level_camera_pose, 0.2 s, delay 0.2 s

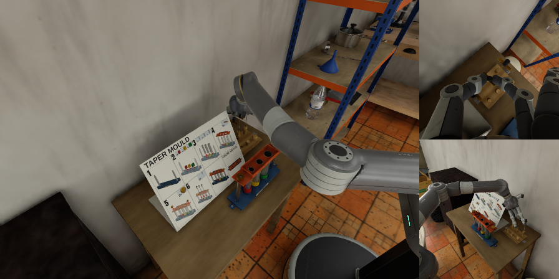R 139 637 840, 4 84 55, 100 -4 -2, 9, tips 0 -16 176, 30 121 161, 0 16 178, -30 125 157. Base. Camera 822, -1 69 72, 100 1 0
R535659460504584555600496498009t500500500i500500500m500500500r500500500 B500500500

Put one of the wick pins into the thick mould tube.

R535652460504584555600496498000t500504498i500495504m500492497r500488510
